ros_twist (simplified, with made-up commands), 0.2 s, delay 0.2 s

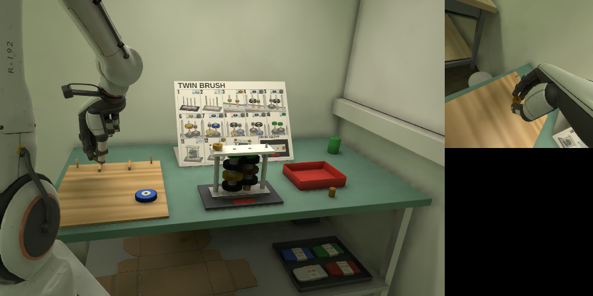R 380 407 107, 0 -1 -100, 10 99 -1, 17, tips 21 48 176, 34 86 177, 9 87 177, -14 61 79, -31 60 72. Base. Camera 8 -399 459, 69 63 -36, 69 -72 5

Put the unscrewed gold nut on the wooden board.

twist: {linear: {x: -0.094, y: 0.099, z: -0.134}, angular: {x: 0.01, y: -0.02, z: -0.05}}
gripper: {position: 0.003}
thumb: {thumb_x: 0.000, thumb_y: 0.000, thumb_z: 0.000}
index: {index_x: 0.000, index_y: 0.000, index_z: 0.000}
middle: {middle_x: 0.000, middle_y: 0.000, middle_z: 0.000}
ring: {ring_x: 0.000, ring_y: 0.000, ring_z: 0.000}
little: {little_x: 0.000, little_y: 0.000, little_z: 0.000}
cmd_vel: {linear: {x: 0.000, y: 0.000}, angular: {z: 0.00}}
